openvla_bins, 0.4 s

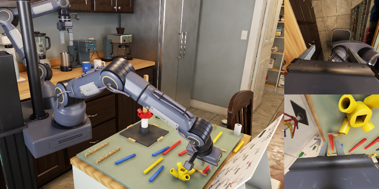R 245 266 863, 31 67 67, -78 -22 58, 26. L -454 -314 1377, -2 94 33, 65 27 -71, 110. Base. Camera 580, 2 -94 -33

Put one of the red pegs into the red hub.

127 137 131 128 128 128 59 128 128 128 128 128 128 255 128 128 128
